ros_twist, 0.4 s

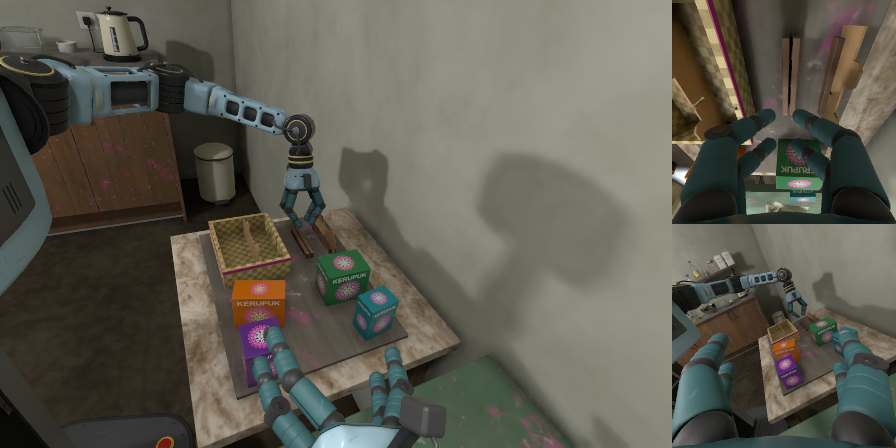R 503 -161 1055, -10 98 -16, 93 4 -36, 112, tips 19 -66 131, 19 66 131, -19 66 131, -19 -66 131. L 510 360 867, 7 -27 -96, 96 30 -2, 17, tips 19 16 131, 19 -17 131, -19 -16 131, -19 16 131. Base. Camera 452 -352 1360, 16 80 -57, 99 -13 10

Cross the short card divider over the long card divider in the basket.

right_twist: {linear: {x: 0.000, y: 0.000, z: 0.000}, angular: {x: 0.00, y: 0.00, z: 0.00}}
right_gripper: {position: 0.112}
right_thumb: {thumb_x: 0.000, thumb_y: 0.000, thumb_z: 0.000}
right_index: {index_x: 0.000, index_y: 0.000, index_z: 0.000}
right_middle: {middle_x: 0.000, middle_y: 0.000, middle_z: 0.000}
right_ring: {ring_x: 0.000, ring_y: 0.000, ring_z: 0.000}
left_twist: {linear: {x: 0.106, y: 0.036, z: -0.003}, angular: {x: 0.01, y: 0.00, z: 0.02}}
left_gripper: {position: 0.017}
left_thumb: {thumb_x: 0.000, thumb_y: 0.000, thumb_z: 0.000}
left_index: {index_x: 0.000, index_y: 0.000, index_z: 0.000}
left_middle: {middle_x: 0.000, middle_y: 0.000, middle_z: 0.000}
left_ring: {ring_x: 0.000, ring_y: 0.000, ring_z: 0.000}
cmd_vel: {linear: {x: 0.000, y: 0.000}, angular: {z: 0.000}}
